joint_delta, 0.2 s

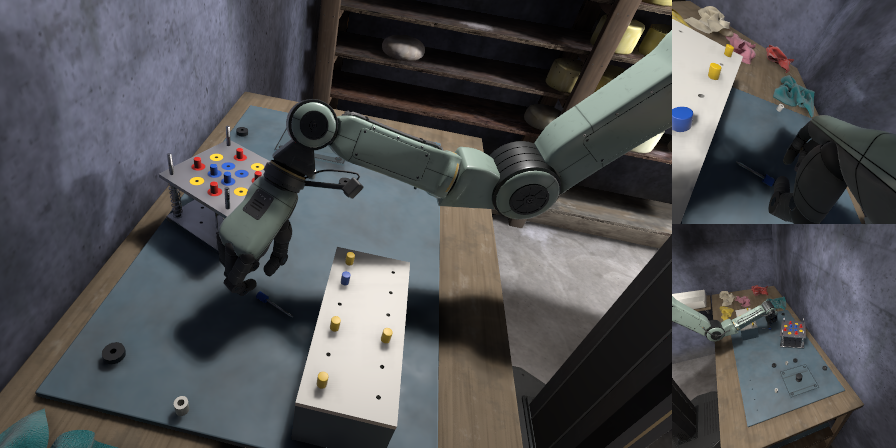R joints -8 30 76 29 -82 -51, 687 200 937, 0 0 -100, 48 88 0, 11, tips 22 35 129, 24 77 130, 8 53 90, -13 48 79. Torso joints 732. Base. Camera 547 664 1493, 5 -75 -66, -98 -17 12

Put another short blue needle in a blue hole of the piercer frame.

R503506457517514449501t501500500i500500500m500500500r500500499 B500500500
